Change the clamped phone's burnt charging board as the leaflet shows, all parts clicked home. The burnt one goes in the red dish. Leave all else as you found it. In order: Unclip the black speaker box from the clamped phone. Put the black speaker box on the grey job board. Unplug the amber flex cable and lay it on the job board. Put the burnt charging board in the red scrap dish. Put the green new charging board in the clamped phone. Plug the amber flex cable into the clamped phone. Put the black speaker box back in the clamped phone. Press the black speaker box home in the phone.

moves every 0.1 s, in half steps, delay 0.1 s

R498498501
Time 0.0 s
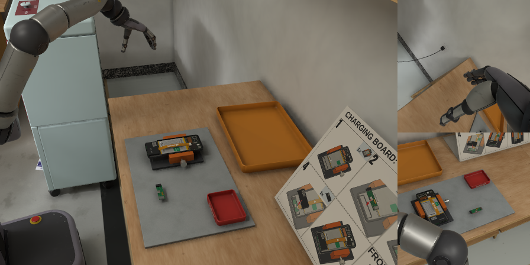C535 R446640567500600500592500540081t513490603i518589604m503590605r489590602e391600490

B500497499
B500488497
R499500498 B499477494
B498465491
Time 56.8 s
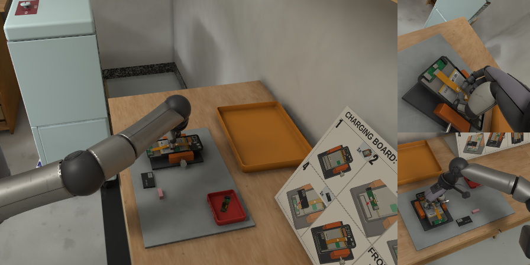C535 R478678481504600496483505598001t514528590i516547591m505537555r492535549e438635402

R498516501
R498518501
R498518501
hold
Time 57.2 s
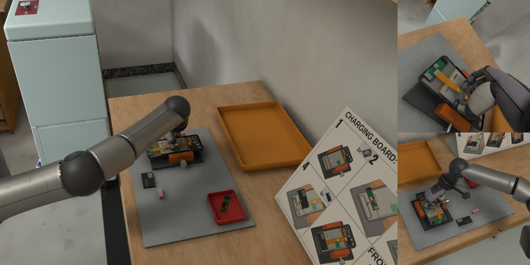C535 R478679481504600496483505598002t514528590i516547590m505537555r492535549e438635402

hold
R498512501
R498506501
R498504501
R498500501
hold
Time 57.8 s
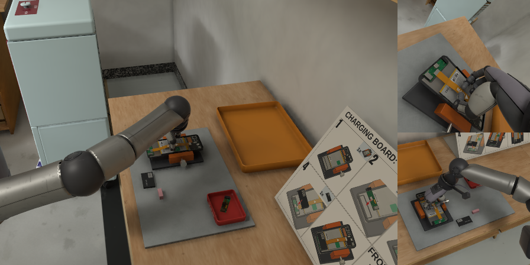C535 R478679481504600496483505598002t514528589i516547590m505537555r492535549e438635402

hold
hold
R497500499502500487500t501502500i500498500
R496500500504498476500t500500499i500500499
R496500500507498465500t500498500i500502500
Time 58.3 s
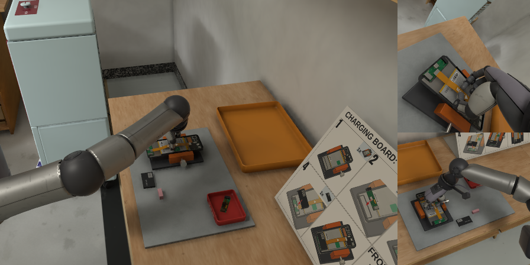C535 R478679481506600496483505598001t514528590i516547591m505537555r492535549e438635402

R496500500507498462500t500497500i500503500e490480461
R496496500505498471500t500495500i500504500
R496494500502500485500t499494501i499506500m500500502r500500502
R497490499499500506500t500494501i499506500m500500504r500499504
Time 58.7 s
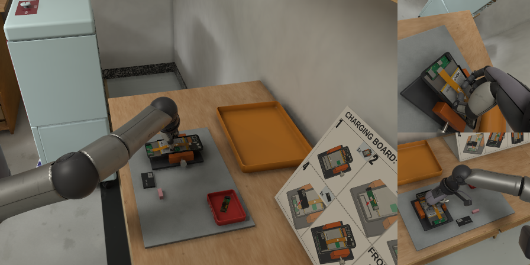C535 R478679481524597499483506598005t514526589i516550591m505537555r492535549e437631396

R499486498497502521500t500494502i499504501m500500505r500499504
R500482500495502534500t500498501i499502501m500500505r500499504
R503482501493502538500t500502500
R501482502r500500502
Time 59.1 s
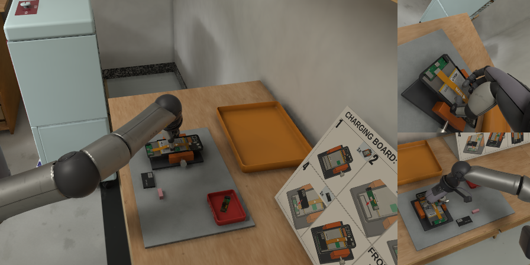C535 R478677481514599497483505598012t514521591i515555592m505537561r492534554e437632398

R498488501496500517500m500500501
hold
hold
hold
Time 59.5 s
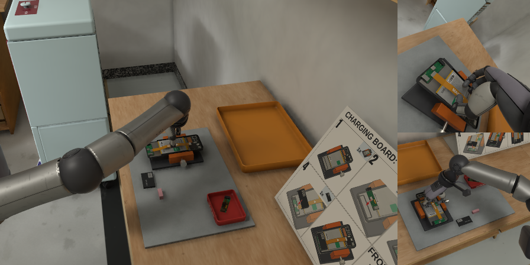C535 R478675481504600495483506598010t514523590i514555592m505537562r492534555e438634402

hold
R495494496502510499500t500496500i500505500
R492488491502520499500t499490501i499511500
R486484478503540498500
R482486467503556498500t499493500
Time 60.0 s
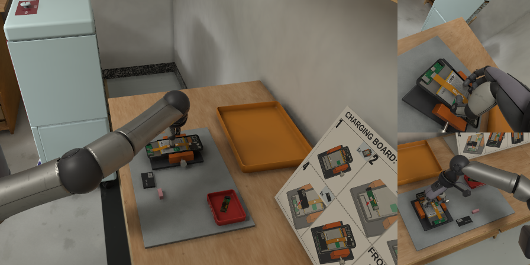C535 R478675480504600495486505599016t514520590i514560592m505537562r492534555e437633401

R475490456506568499500e465446418
R471494450506572499500
R468496445506574499500
R467496443506576499500
